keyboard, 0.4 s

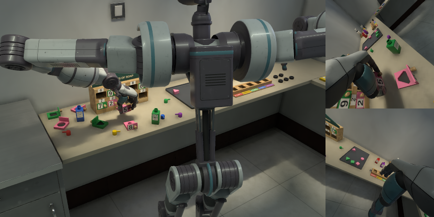R 601 571 1522, 0 100 -1, -40 1 92, 119, tips 21 -14 152, 30 130 154, 6 130 155. L -176 825 1448, -14 98 17, -79 -1 -61, 31, tips 21 -23 153, 22 -93 155, 9 -56 79. Camera 897, 1 49 87, 100 -2 0

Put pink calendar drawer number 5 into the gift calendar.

L> d53 f4 w72 e5 x15
